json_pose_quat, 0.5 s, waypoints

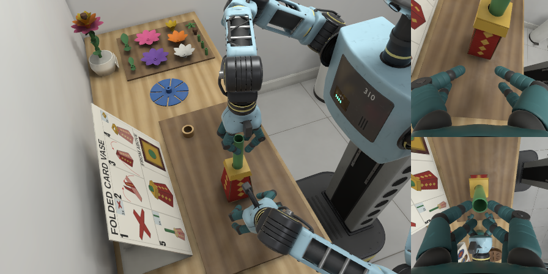R 437 8 268, 0 0 -100, -100 9 0, 23, tips 19 -19 131, 19 20 131, -19 13 129, -19 -12 129. L 444 109 117, -5 -61 -79, -98 -13 16, 46, tips 19 31 121, 19 -30 122, -19 -61 130, -19 44 129. Base. Camera 622 430 882, -14 -60 -78, -95 31 -7
{"right": {"position": [0.437, 0.008, 0.268], "rotation": [0.001, 0.674, -0.739, 0.001], "gripper": 0.023, "thumb": [0.019, -0.019, 0.131], "index": [0.019, 0.020, 0.131], "middle": [-0.019, 0.013, 0.129], "ring": [-0.019, -0.012, 0.129]}, "left": {"position": [0.444, 0.109, 0.117], "rotation": [0.266, 0.730, -0.602, 0.186], "gripper": 0.046, "thumb": [0.019, 0.031, 0.121], "index": [0.019, -0.030, 0.122], "middle": [-0.019, -0.061, 0.130], "ring": [-0.019, 0.044, 0.129]}, "base": [0.000, 0.000, 0.000]}

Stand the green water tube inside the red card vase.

{"right": {"position": [0.438, 0.007, 0.178], "rotation": [0.000, 0.674, -0.739, 0.000], "gripper": 0.008, "thumb": [0.019, -0.013, 0.129], "index": [0.019, 0.013, 0.129], "middle": [-0.019, 0.012, 0.129]}, "left": {"gripper": 0.093, "thumb": [0.019, 0.054, 0.131], "index": [0.019, -0.054, 0.131], "middle": [-0.019, -0.054, 0.131], "ring": [-0.019, 0.055, 0.131]}}
